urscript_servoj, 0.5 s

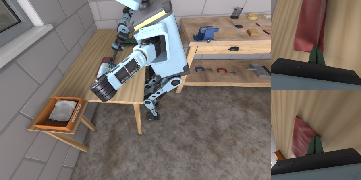R joints 108 48 -112 133 -147 62 151, 432 -142 828, 48 23 -84, -61 -60 -52, 3. L joints 103 55 -111 131 -149 42 2, 428 126 827, 43 -48 -76, -87 1 -50, 3. Torso joints 416. Base. Camera 55 823 1481, 13 -62 -77, -99 -11 -8
servoj([1.8799, 0.8384, -1.9626, 2.3162, -2.5660, 1.0816, 2.6310]) # right
rq_move(249) # right
servoj([1.8047, 0.9531, -1.9331, 2.2840, -2.6051, 0.7354, 0.0410]) # left
rq_move(249) # left
set_torso([0.416])
set_base([0.000, 0.000, 0.0000])

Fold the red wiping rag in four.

servoj([1.8860, 0.8714, -1.9593, 2.3584, -2.5377, 1.0901, 2.6212]) # right
rq_move(208) # right
servoj([1.8190, 0.9962, -1.9420, 2.3267, -2.5761, 0.7429, 0.0189]) # left
rq_move(209) # left
set_base([0.000, 0.000, 0.0001])
